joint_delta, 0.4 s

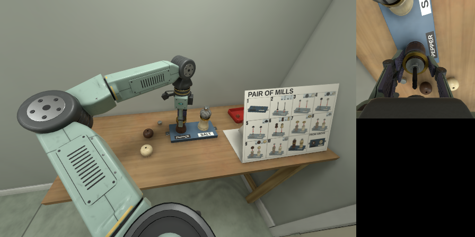R joints -46 112 79 108 65 93 -138, 662 -97 953, 0 0 -100, -96 29 0, 49. Torso joints 602. Base. Head -9 41. Camera 239 -13 1339, 74 -12 -66, -16 -99 0

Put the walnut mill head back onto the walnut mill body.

R499499501502502498499526 B500500500 E500500
